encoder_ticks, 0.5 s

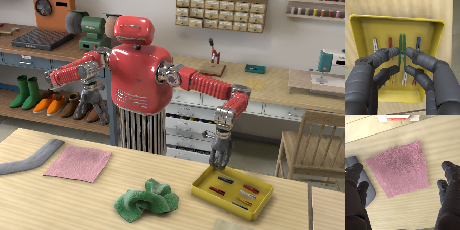R joints 93 6 -65 88 87 -114 -8, 469 40 204, 0 0 -100, 0 100 0, 126, tips 18 -74 147, 18 74 147, -18 74 147, -18 -74 147. L joints 3 87 13 86 87 -101 -8, 389 649 117, 0 -1 -100, -100 6 0, 7, tips 18 11 146, 18 -12 146, -18 -13 146, -18 12 146. Torso joints 398. Camera 1613 1100 1074, -76 -43 -49, -50 87 2
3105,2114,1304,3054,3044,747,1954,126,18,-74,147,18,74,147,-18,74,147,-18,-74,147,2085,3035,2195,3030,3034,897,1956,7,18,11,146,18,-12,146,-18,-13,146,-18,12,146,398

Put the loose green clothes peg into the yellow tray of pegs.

3105,2114,1304,3054,3044,747,1954,126,18,-74,147,18,74,147,-18,74,147,-18,-74,147,1991,3032,2150,2982,3035,1040,1914,0,18,3,143,18,0,142,-18,1,141,-18,-1,141,398
